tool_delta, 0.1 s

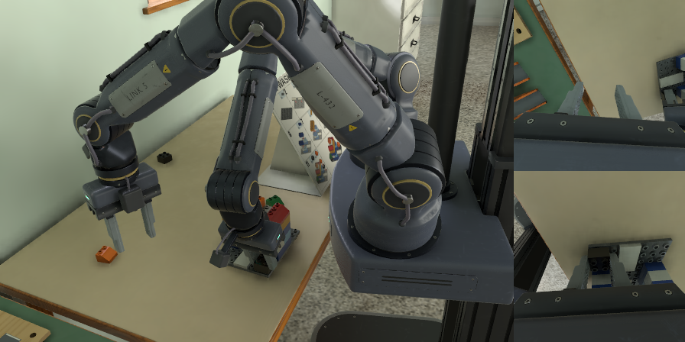R -31 608 713, 16 94 31, -89 0 46, 30. L -247 479 643, 0 100 0, 79 0 61, 48. Base. Camera 639, -4 49 87, 100 7 0

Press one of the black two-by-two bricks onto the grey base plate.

R503500503500500500470 L500500500 B500500500
